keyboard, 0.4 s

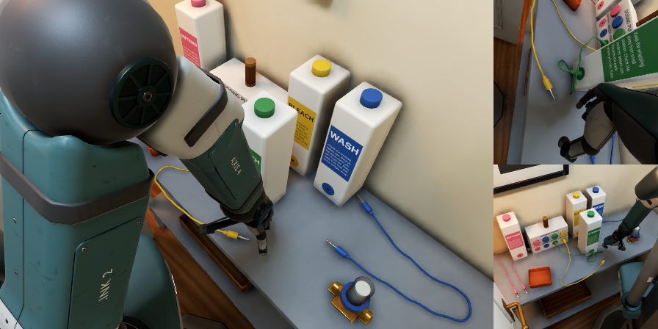R 32 682 307, 24 91 -34, 8 33 94, 43, tips 15 7 118, 15 86 120, 6 43 74. Base. Camera 760, -1 80 60, 100 1 0

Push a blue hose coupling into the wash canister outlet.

> d37 f2 w37 i15 e21 x1
